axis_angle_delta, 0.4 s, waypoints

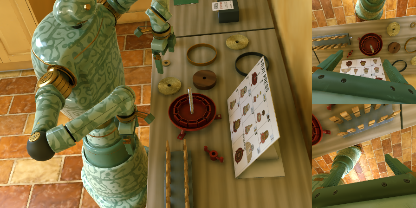R 380 -303 308, -1 1 -100, 25 -97 -2, 110. L 412 -8 424, 0 0 -100, 0 100 0, 110. Base. Camera 930 -1069 1489, -33 59 -74, 93 35 -13

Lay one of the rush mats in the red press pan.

right position: 0.0 0.0 0.0; rotation: -0.14 0.99 -0.02 0.1
left position: 0.5 2.8 0.3; rotation: 0.00 -0.03 1.00 6.2
base: 0.0 0.0 0.0
